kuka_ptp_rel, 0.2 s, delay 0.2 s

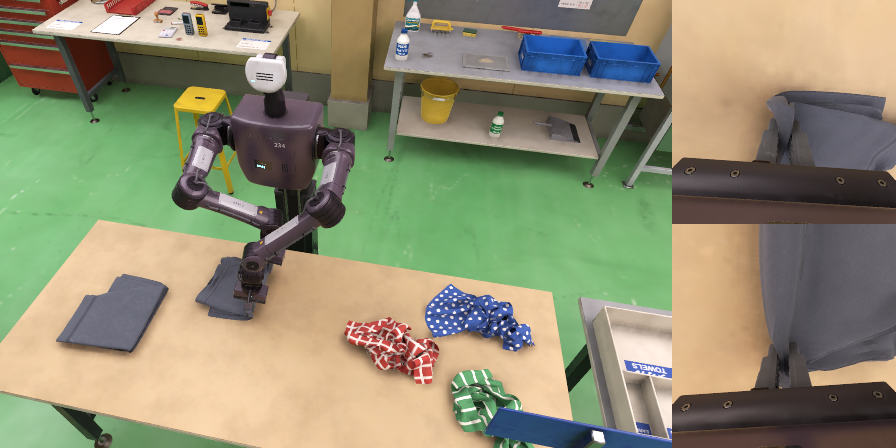R joints 88 -3 -124 103 -67 -7 16, 297 -7 840, 0 -16 -99, 0 -99 16, 9. L joints 91 6 -127 81 -44 8 -7, 475 -17 840, 0 -17 -99, 8 -98 17, 11. Torso joints 797. Base. Camera 1318 448 2217, -68 -13 -72, -19 98 1

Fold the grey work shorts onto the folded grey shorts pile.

R: PTP_REL {A1 3.16, A2 3.15, A3 2.80, A4 3.96, A5 -1.14, A6 1.67, A7 0.37}
R: GRIP(5.0)
L: PTP_REL {A1 3.50, A2 -0.36, A3 0.70, A4 1.14, A5 -1.86, A6 2.34, A7 1.47}
L: GRIP(5.8)
SET_torso({t1 1.5})
